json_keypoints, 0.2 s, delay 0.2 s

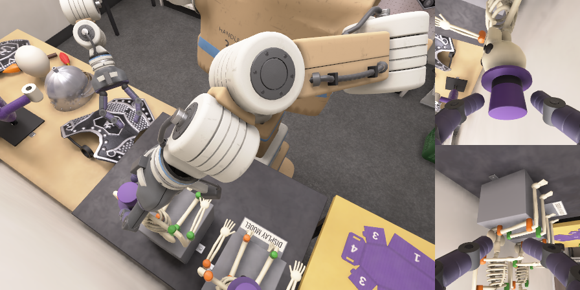R 381 -241 250, 41 65 -64, -85 53 0, 28, tips 0 -22 146, 0 22 146. L 561 0 432, 25 -53 -81, 90 43 1, 45, tips 0 31 146, 0 -31 147. Base. Camera 610 195 832, -43 -27 -86, -52 85 0
{"right": {"points": [332.1, -318.8, 327.2, 401.4, -253.5, 250.4, 360.9, -228.0, 250.4], "thumb": [0.0, -22.5, 145.7], "index": [0.0, 22.0, 146.4]}, "left": {"points": [530.2, 62.6, 529.0, 590.0, 13.3, 431.9, 531.5, -14.3, 431.4], "thumb": [0.0, 30.8, 145.7], "index": [0.0, -30.5, 146.7]}, "base": [0.0, 0.0, 0.000]}

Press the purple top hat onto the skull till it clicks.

{"right": {"points": [332.1, -318.7, 327.3, 401.5, -253.5, 250.4, 360.7, -227.8, 250.5], "thumb": [0.0, -22.6, 145.7], "index": [0.0, 22.3, 146.4]}, "left": {"points": [522.3, 62.4, 555.7, 586.9, 19.9, 458.4, 531.7, -13.8, 458.0], "thumb": [0.0, 30.7, 145.7]}}
